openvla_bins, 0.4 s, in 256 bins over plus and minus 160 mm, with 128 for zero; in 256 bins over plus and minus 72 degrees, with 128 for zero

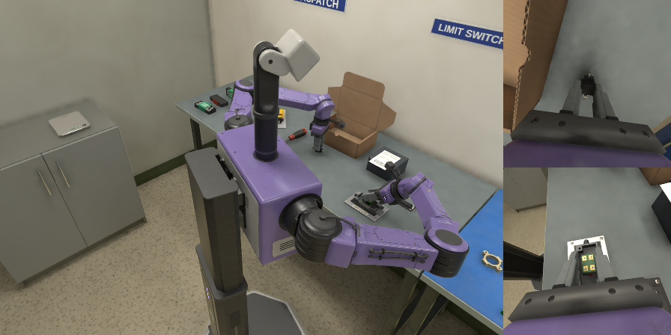R 437 102 1277, -46 20 87, 76 -41 49, 31. L 304 -99 1565, 2 78 62, -54 53 -65, 25. Base. Camera 942, -2 -78 -62

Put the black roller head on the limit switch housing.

129 106 100 130 140 137 85 138 125 95 127 109 112 2 128 128 128
